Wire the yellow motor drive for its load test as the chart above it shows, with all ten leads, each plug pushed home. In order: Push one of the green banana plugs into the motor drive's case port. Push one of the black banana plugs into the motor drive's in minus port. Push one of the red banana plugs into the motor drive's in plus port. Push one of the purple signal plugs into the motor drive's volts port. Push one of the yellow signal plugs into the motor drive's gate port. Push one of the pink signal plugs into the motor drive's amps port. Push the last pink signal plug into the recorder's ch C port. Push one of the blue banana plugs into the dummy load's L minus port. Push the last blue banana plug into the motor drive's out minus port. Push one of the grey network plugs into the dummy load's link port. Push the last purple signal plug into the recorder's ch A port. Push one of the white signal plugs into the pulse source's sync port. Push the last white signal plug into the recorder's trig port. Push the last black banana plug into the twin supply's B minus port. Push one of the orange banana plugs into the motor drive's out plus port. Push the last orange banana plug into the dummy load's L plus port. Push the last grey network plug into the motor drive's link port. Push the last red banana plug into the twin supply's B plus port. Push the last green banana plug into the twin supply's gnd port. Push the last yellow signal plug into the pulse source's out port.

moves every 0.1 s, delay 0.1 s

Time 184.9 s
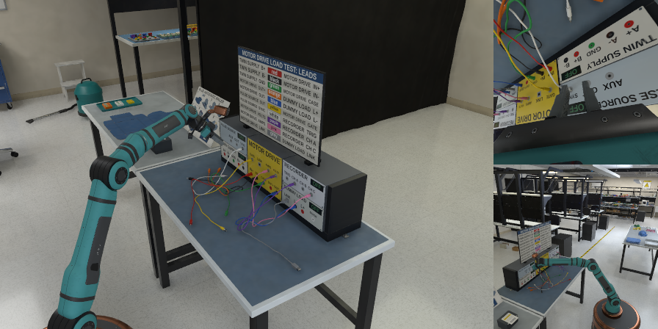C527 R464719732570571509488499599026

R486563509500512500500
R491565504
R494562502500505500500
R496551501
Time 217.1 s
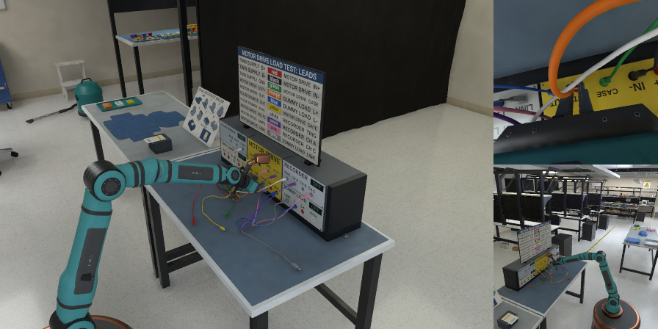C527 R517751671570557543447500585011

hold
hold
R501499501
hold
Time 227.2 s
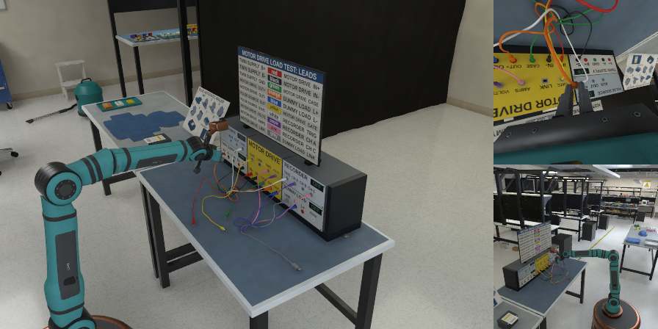C527 R467715677542556571414500551011

R540500425499516500500
R539499425499516500500
R539500425500516500500
R540499425500516499500
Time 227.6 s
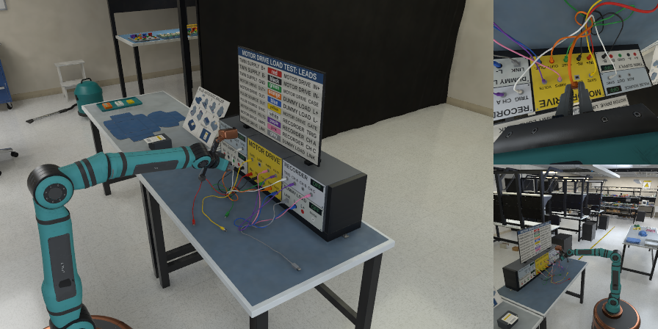C527 R480715655552557563423499564011

R539500425500516499500
R539504426499516499500
R538510427499515500500
R539521432499515500500
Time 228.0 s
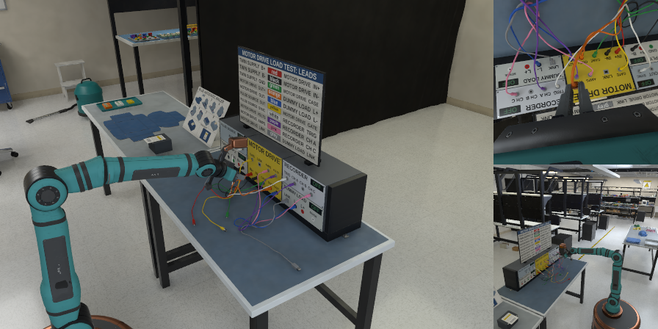C527 R492715632562556554435499576011

R540532439499513500500
R545542456499511500500
R552547474
R558548492499505499500
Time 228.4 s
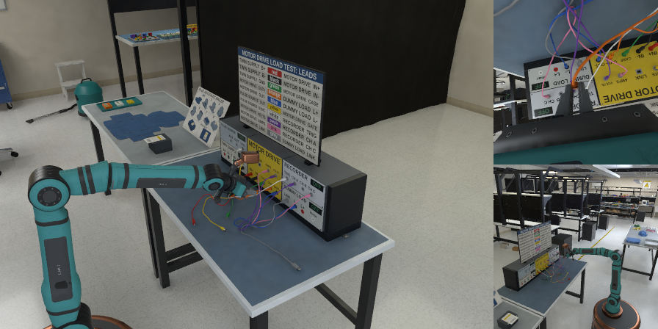C527 R505724615569557546445499583011

R561548504
R563545509500501499500
R564543509
R564539505
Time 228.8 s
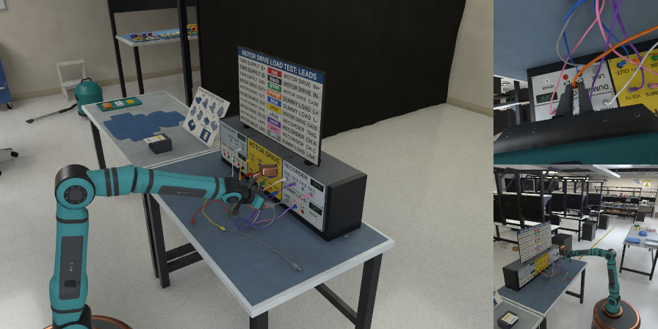C527 R521737616570557543447500585011

R561534501
R552524501
R541515503
R525507504
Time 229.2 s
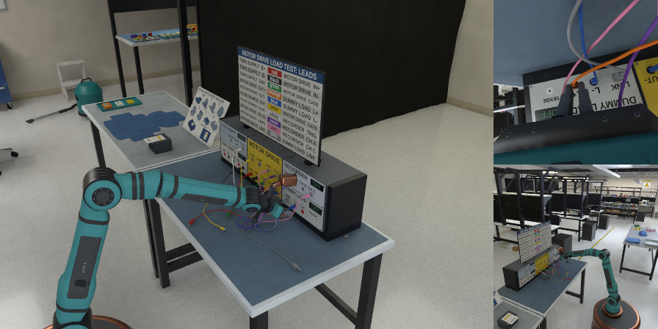C527 R542750617570557544447500585011

R513502504
hold
R501499501
hold
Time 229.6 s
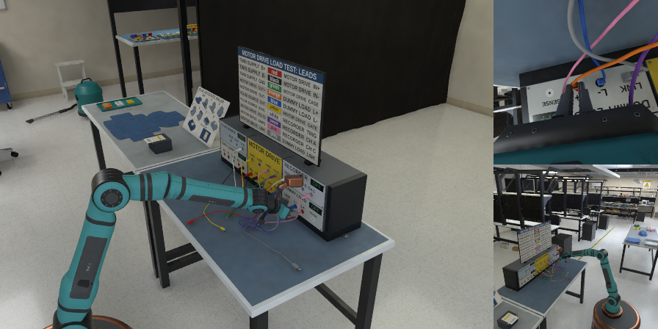C527 R547751618570557543447500585011

hold
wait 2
R498498501
hold
hold
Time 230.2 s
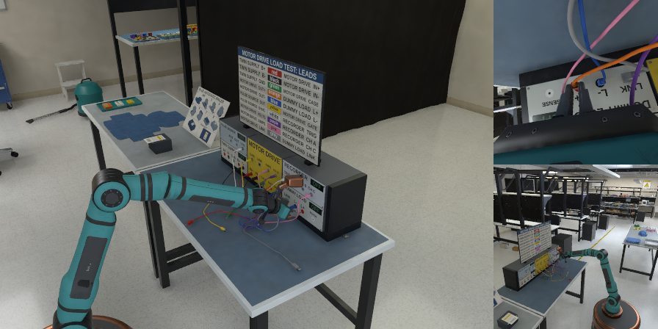C527 R547751618570557544447500585011

hold
hold
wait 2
R502499503
R505499506
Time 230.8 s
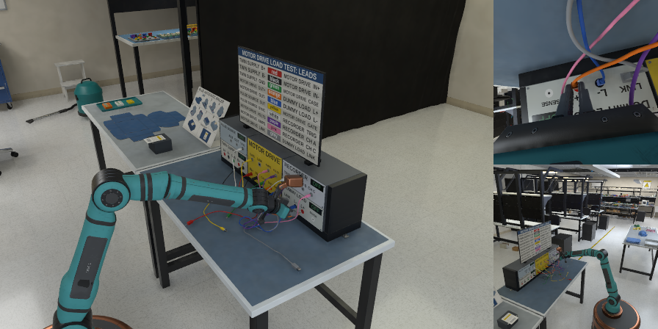C527 R547751618570557544447500585011

R508499508
R509498507
R507498505
hold
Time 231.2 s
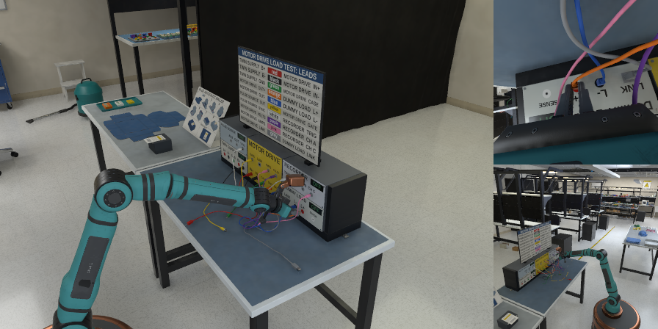C527 R549751620570557543447500585011

hold
hold
hold
R502499503
R505499504
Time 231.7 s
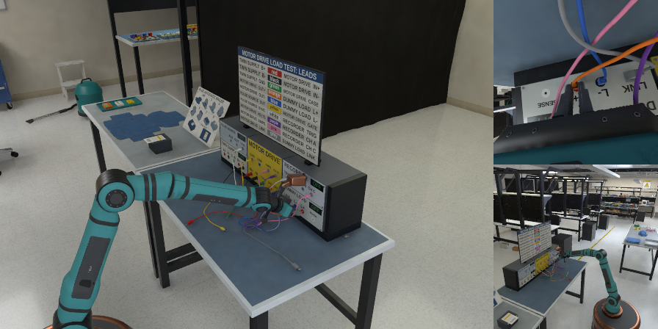C527 R550751621570557543448500585011

R507499506
R509499507
hold
hold
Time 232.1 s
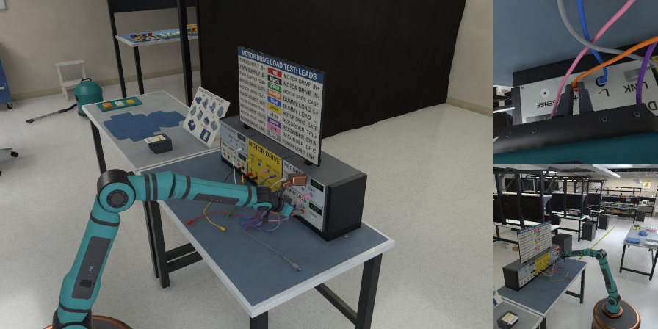C527 R551751621570557543447500585011

hold
hold
R502499502501500499500
R500498501501500499518
hold
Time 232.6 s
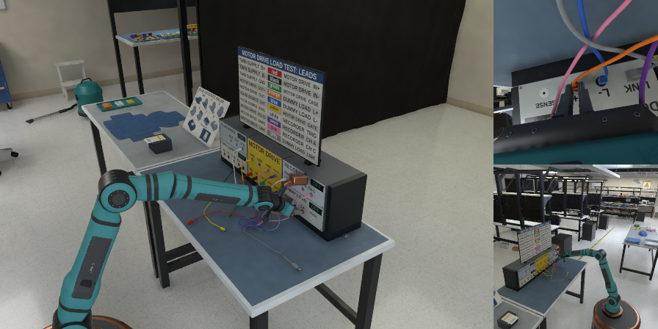C527 R551751622570558543447500585011

hold
hold
R495496498
R487491493
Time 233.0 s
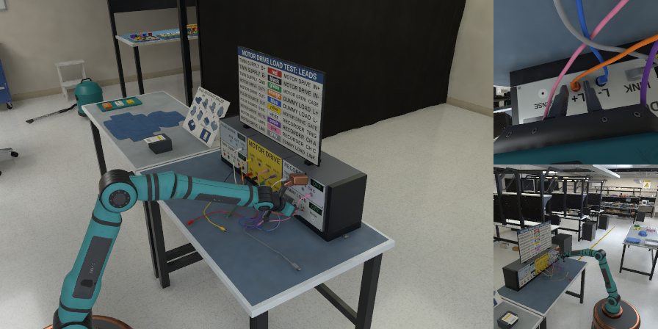C527 R552751622570557543447500585029

R476483488
R461471486
R448462487
R440458491
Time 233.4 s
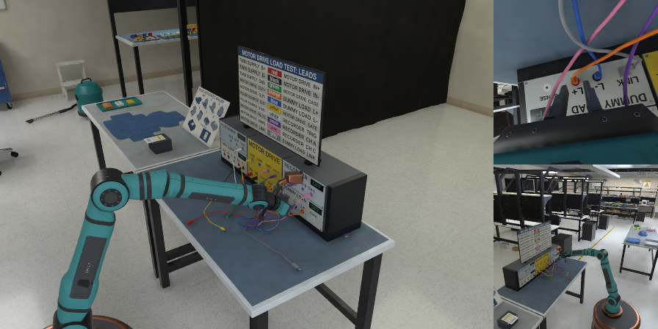C527 R547748619570556543448500585029

R435456494
R434455496
R436454496499501500500
R447451490499506502500
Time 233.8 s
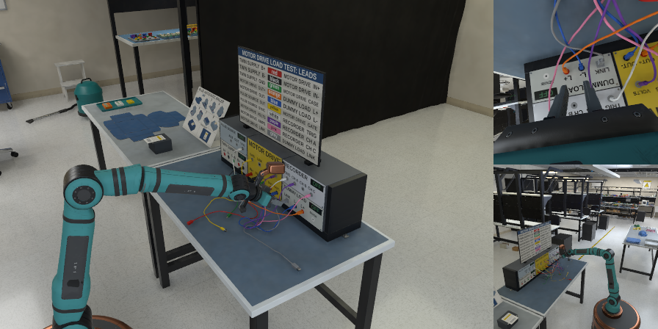C527 R526733616570556543448500585029

R461450482498512503500
R483456472498518504500
R500465466498523505500
R512478463498525505500
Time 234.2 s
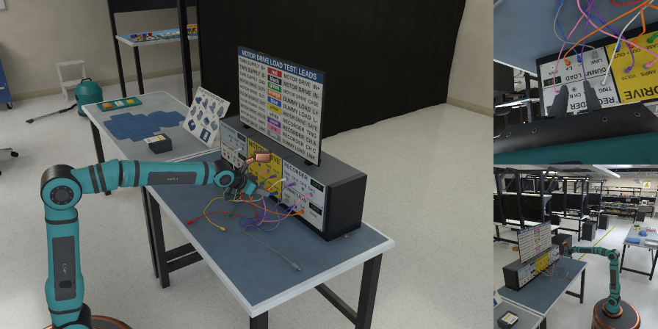C527 R515719611573559534458500591029

R517487461498527506500
R518494461498527506500
R518496460498527506500
R517498461499527506500
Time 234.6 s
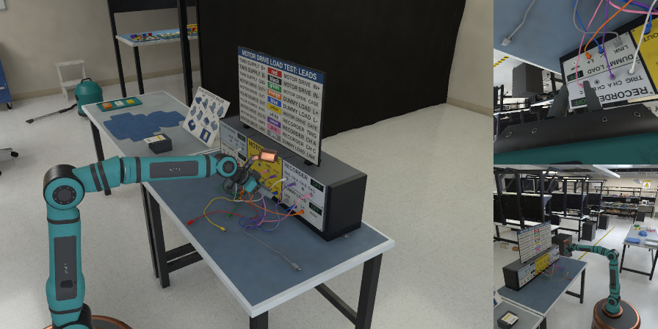C527 R520716600575565513483499599029

R517500461499528506500
R517500461500528506500
R517501461500528506500
R517500462500527506500
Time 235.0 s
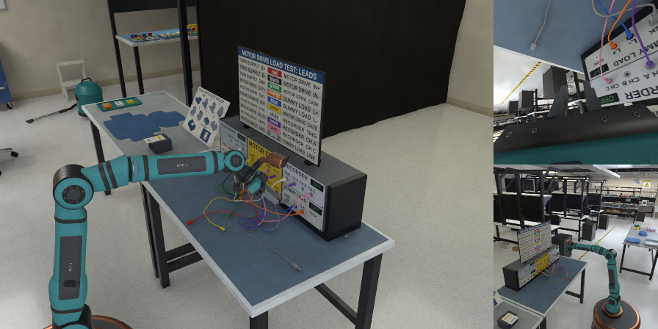C527 R525716590572569495508499600029

R516500462501527506500
R515501463501527506500
R514501464502527506500
R515503464502527506500
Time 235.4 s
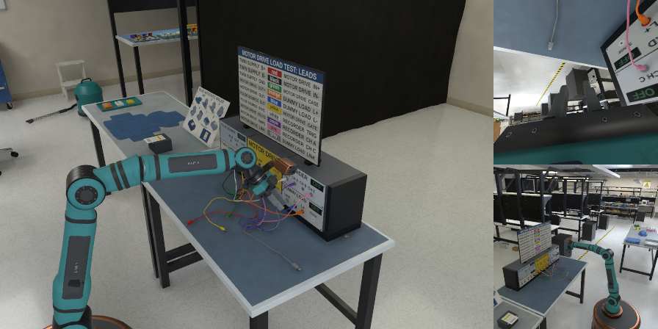C527 R531716577562574474539499592029

R515506464503527506500
R515519465503526505500
R513533466504525505500
R512550470503523504500
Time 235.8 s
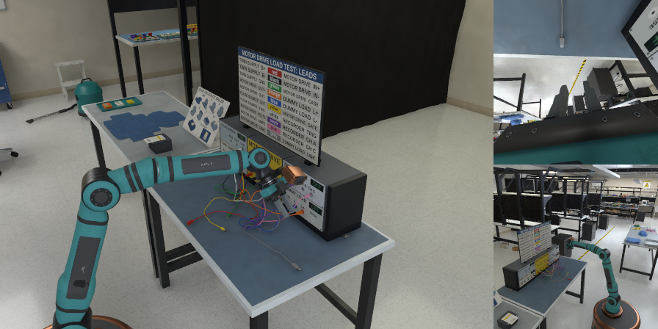C527 R536719566549578461563499578029

R510562474503520504500
R507568480502516503500
R505567484502512502500
R502557489501508501500
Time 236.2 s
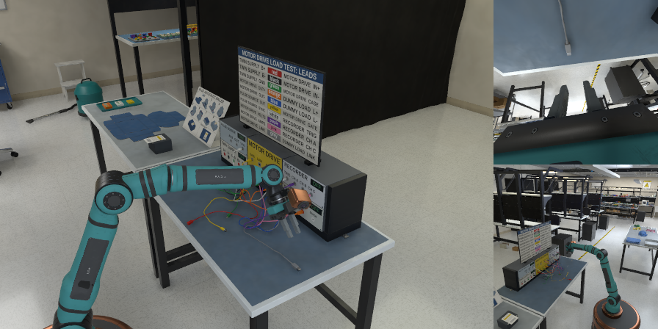C527 R539737558537581455578500563029

R501544494
R499527498
hold
hold
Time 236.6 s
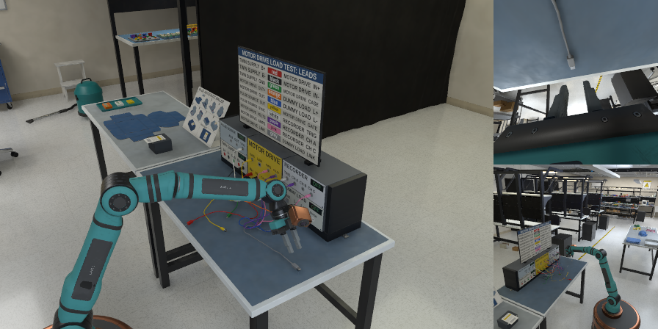C527 R540750556534582454581500559029

R499501500
hold
hold
R499507499497501498500
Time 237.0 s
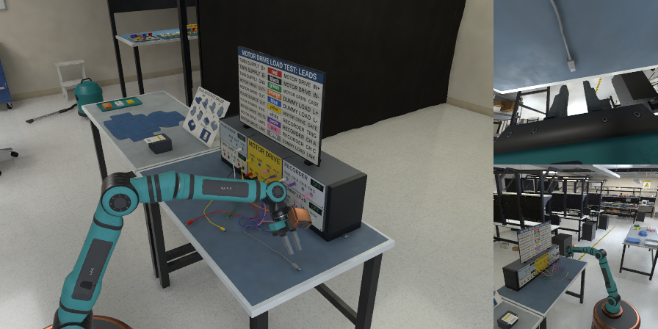C527 R540752556534582454581500559029

R499516498493502495500
R499528497490503493500
R499534497488504492500
R499535497490503493500
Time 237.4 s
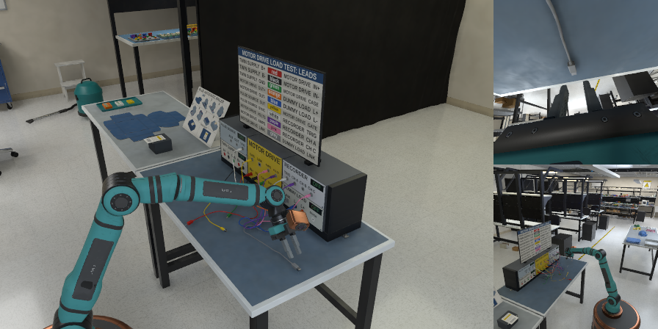C527 R540757555536577448582500557029

R499530498493502495500
R499520499
hold
hold
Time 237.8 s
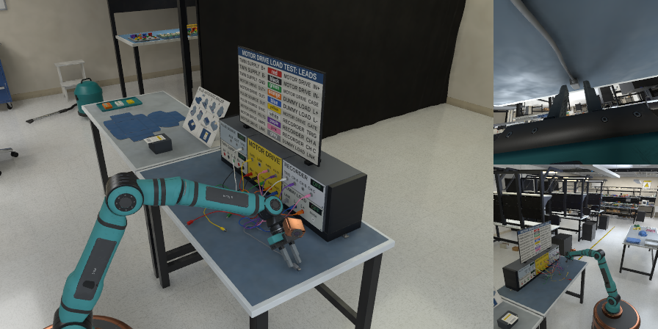C527 R540766555539571441583500555029

R498500500500500500471
hold
hold
hold
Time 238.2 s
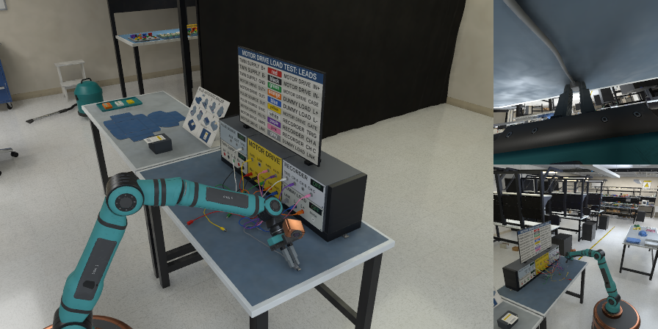C527 R540767555539571441583500555014

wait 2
R499484501
R499468502
R497448507500498500500
R495435512500496500500
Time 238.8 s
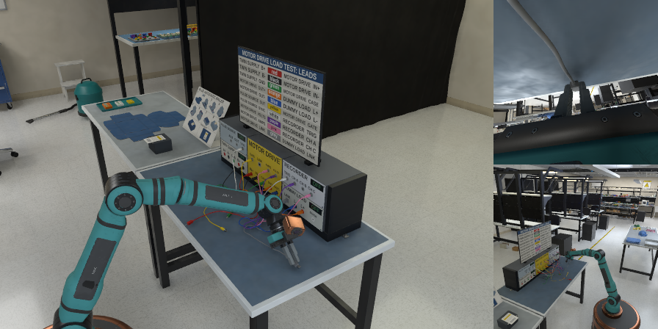C527 R540765555539571441583500555014

R493427519500493500500
R491424524500492500500
R490425527500490500500
R489426531500489499500
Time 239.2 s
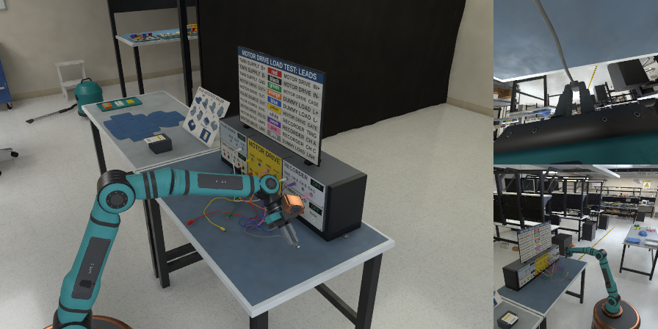C527 R539745559542571443580500560014

R486431538500487499500
R483438547500484499500
R479453558500480500500
R477468567500477500500
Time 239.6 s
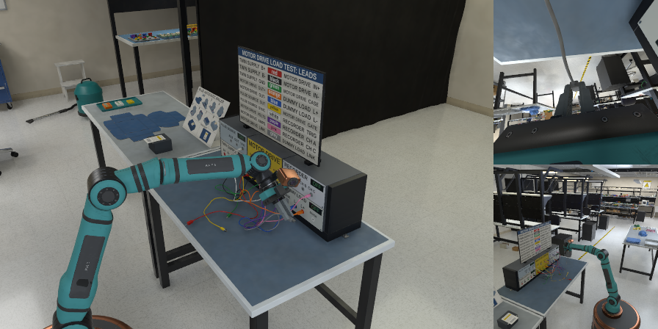C527 R534722572550571450570500571014

R475482573500475500500
R473491577501474500500
R472496579501473500500
R472498579501472499500
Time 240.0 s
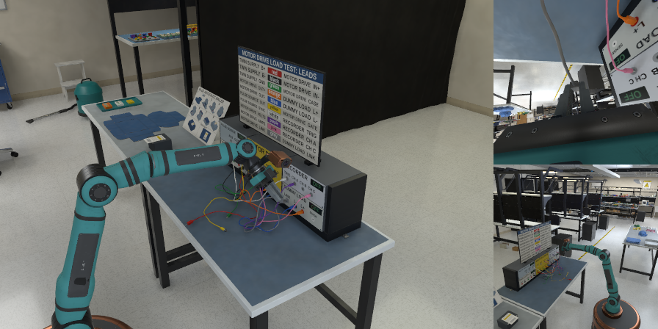C527 R527716594561571464550501587014

R471500580501472500500
R471499580501472500500
R470499580501473500500
R471499580501473500500
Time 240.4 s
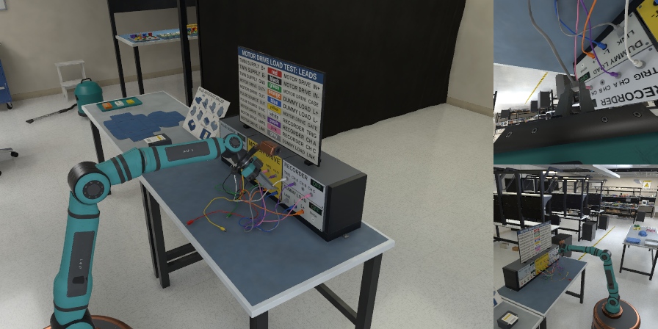C527 R519716615568571481527501596014

R471500580501473500500
R470500580501472500500
R470500580501472500500
R469500580501472500500
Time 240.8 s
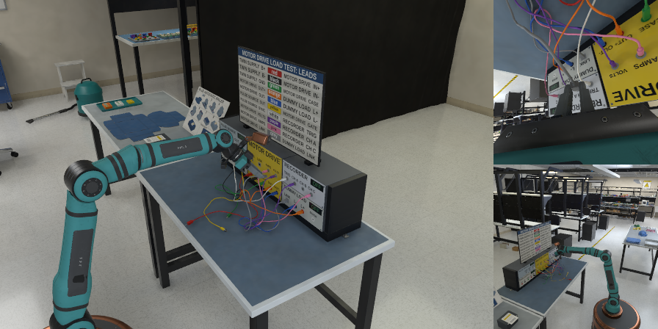C527 R509716642571571503495501600014

R469503579501473500500
R469508578501473500500
R470518576502474500500
R474527572502476500500
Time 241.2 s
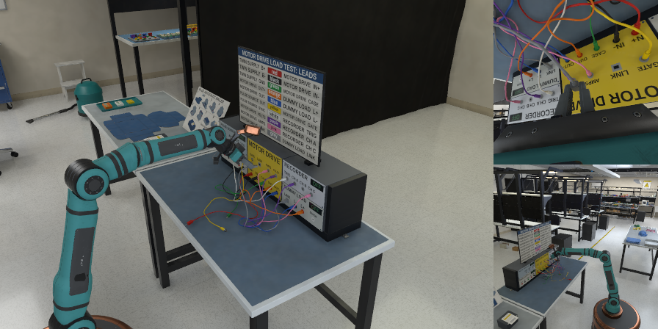C527 R501716663568571520471501596014

R490533563501480501500
R508534553501486501500
R521528540
R525520528
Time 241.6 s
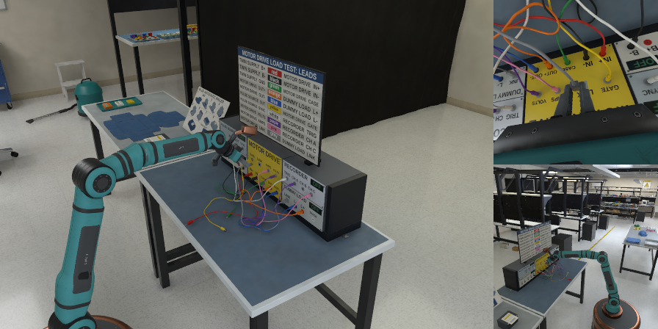C527 R496725683562571535450501587014

R519509516
hold
hold
hold
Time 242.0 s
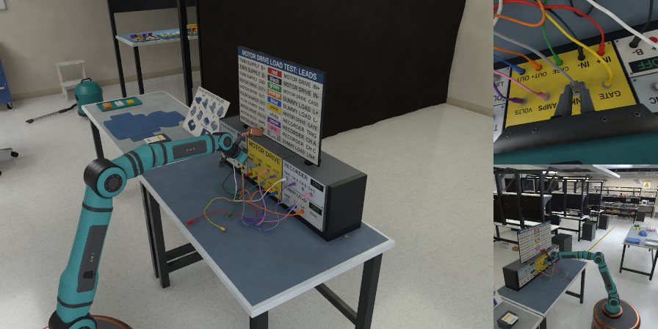C527 R503730690560571537448500585014

hold
hold
hold
R500499498
hold
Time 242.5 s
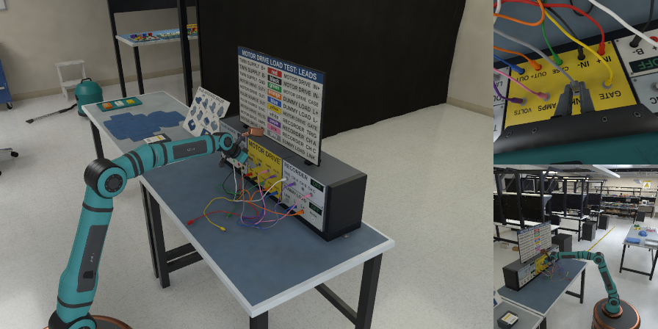C527 R503730691560571537448500585014

hold
hold
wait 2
R502499501
R505499502
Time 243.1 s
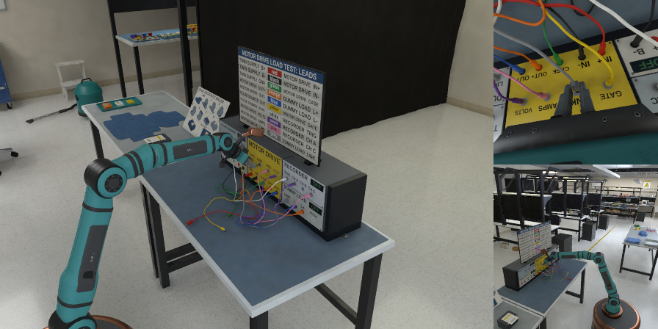C527 R503730690560571537448500585014

R507499504
R508499504
R507498504
R507497503
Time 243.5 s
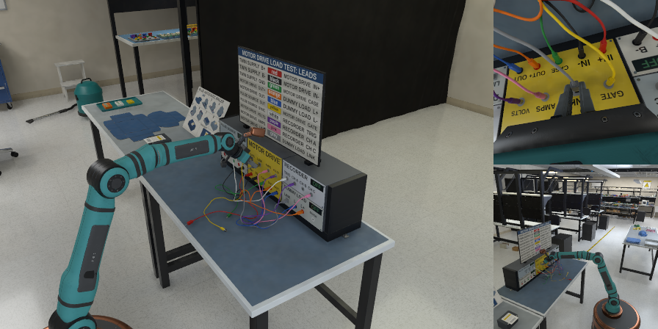C527 R505730692560571537448500585014

hold
R504499502
hold
R501499500
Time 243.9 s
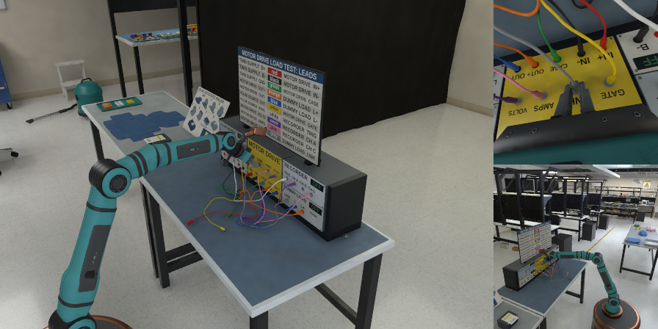C527 R507730692560571537448500585014

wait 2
R504499501
R507499503
R509500505
R511500506
hold
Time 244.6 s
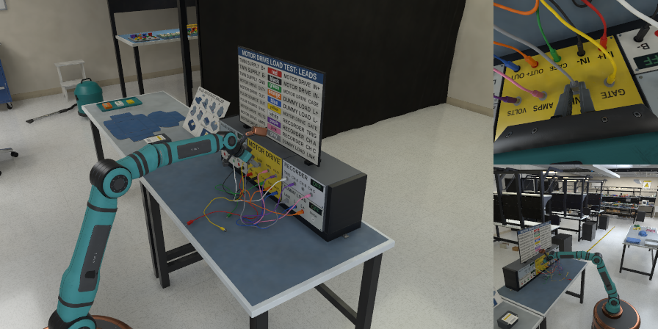C527 R507730693560572537448500585014

hold
hold
hold
R504499502
R502498500501500498515
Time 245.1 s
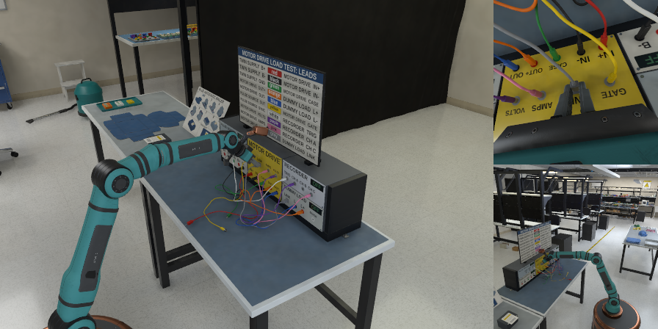C527 R508730693559572536448500585014

R501498500
R500499499501500498500
hold
R496495497
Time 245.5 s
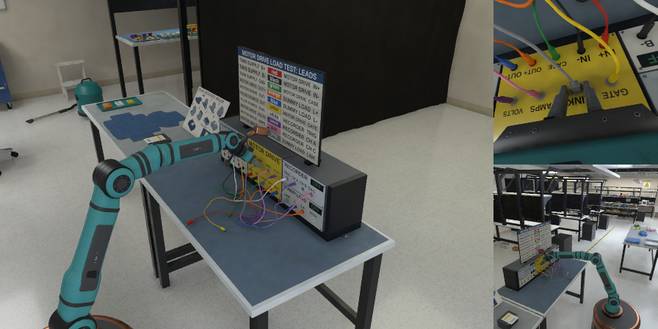C527 R509731694560572536448500585029

R489488493
R480478487500501500509
R468470478500505501500
R459469470499510502500
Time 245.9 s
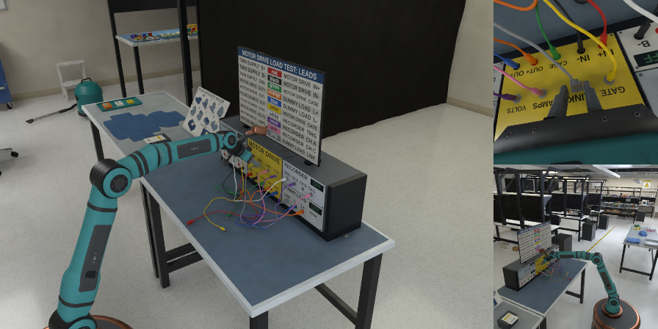C527 R507728692560571537448500585032

R458479467499517503500
R461493467498522504500
R467504469498525504500
R470509472498526504500
